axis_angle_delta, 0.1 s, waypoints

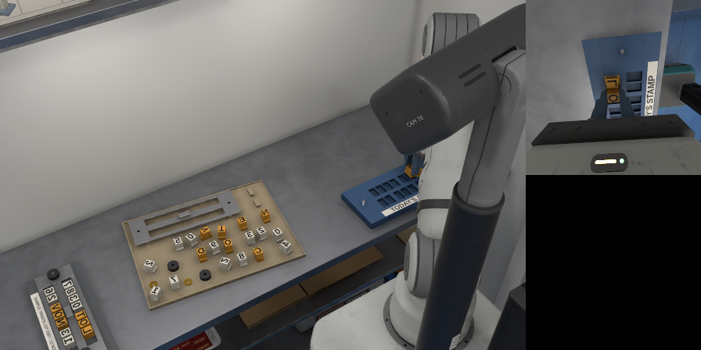R 492 -347 55, 0 0 -100, -100 2 0, 20. Base. Camera -361 558 1159, 64 -34 -68, -50 -86 -4

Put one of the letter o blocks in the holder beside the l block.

position: 0.0 0.1 -0.2; gripper: 0.0
base: 0.0 0.0 0.0
